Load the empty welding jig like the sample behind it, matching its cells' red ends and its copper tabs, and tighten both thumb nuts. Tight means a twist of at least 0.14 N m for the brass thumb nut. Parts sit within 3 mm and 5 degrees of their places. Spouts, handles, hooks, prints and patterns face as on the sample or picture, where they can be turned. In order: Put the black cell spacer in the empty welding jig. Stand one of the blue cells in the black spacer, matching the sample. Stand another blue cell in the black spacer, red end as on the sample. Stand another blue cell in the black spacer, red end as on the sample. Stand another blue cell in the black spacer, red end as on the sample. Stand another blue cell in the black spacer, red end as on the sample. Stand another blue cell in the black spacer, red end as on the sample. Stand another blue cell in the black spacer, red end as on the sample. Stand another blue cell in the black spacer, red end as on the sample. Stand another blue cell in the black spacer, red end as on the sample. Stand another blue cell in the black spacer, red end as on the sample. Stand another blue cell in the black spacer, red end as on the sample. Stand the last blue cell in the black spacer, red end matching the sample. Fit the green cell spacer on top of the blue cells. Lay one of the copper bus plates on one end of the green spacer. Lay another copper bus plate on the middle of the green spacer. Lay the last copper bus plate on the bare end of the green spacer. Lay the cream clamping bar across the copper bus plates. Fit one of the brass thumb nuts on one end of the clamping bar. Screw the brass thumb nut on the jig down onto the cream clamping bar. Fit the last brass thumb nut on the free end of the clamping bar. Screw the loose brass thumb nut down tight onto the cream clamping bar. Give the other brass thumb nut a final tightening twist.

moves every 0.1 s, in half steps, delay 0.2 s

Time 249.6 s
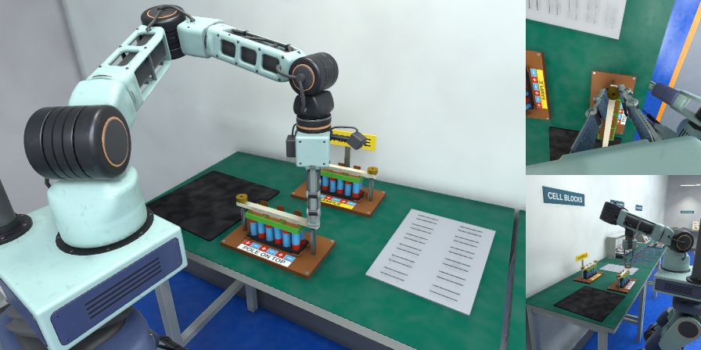C525 R517599407500600500484500401024e445511455

R501500502500386500500e502466484
R501500502500382500500
R500498500500382500500
R499498498500382500500e503464479
R500500500500384500500
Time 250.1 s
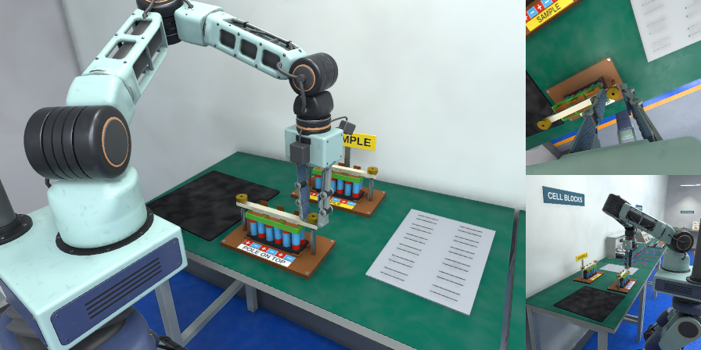C525 R517599407500600500578500437035e445503451

R500500500500382500500
R501500502500380500500
R500500500500384500500
R500500500500382500500
R499500498500384500500
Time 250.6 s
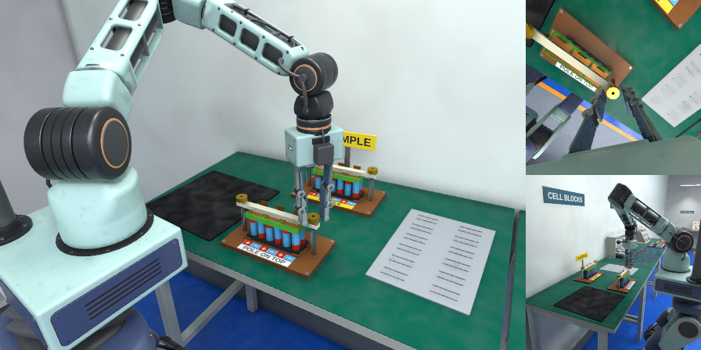C525 R517599407500600500591500542035e447492444

R500498500500382500500
R500498500500382500500
R500500500500382500500
R500500500500384500500
R500500500500382500500
